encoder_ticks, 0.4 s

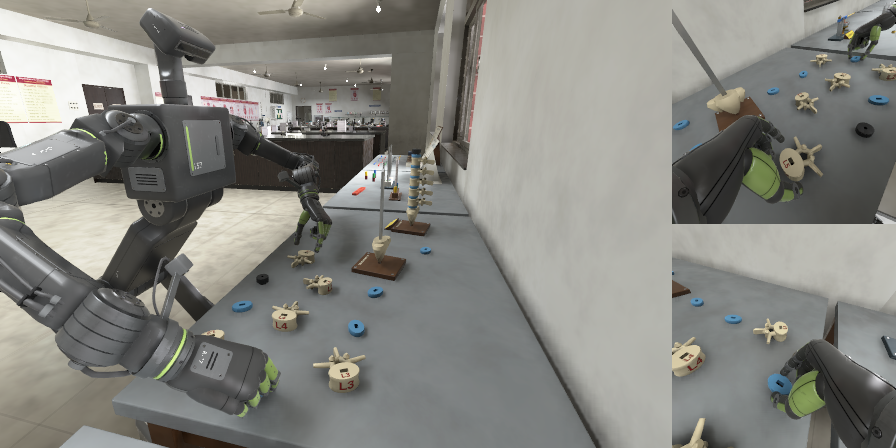R joints 41 76 -61 71 133 -43 -31, 476 -469 22, -2 48 -88, 100 6 1, 15, tips 15 26 124, 15 67 125, 6 44 64, -10 41 57, -21 40 52. L joints 52 42 -75 121 46 -53 61, 389 6 49, -20 -39 -90, -90 44 0, 45, tips 15 -5 124, 15 -88 125, 6 -44 74, -10 -40 66, -21 -39 60. Torso joints 377. Base. Camera 687 -797 391, -24 92 -31, 97 25 -1
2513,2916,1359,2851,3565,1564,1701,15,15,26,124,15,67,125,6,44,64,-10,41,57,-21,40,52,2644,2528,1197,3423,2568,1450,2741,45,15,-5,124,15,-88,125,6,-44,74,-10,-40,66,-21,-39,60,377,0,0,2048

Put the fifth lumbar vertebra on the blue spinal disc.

2609,2953,1359,3007,3399,1564,1946,0,16,38,121,16,56,122,6,45,63,-10,42,56,-21,41,51,2644,2529,1197,3423,2568,1451,2741,45,15,-5,124,15,-88,125,6,-44,74,-10,-40,66,-22,-39,60,378,0,0,2048
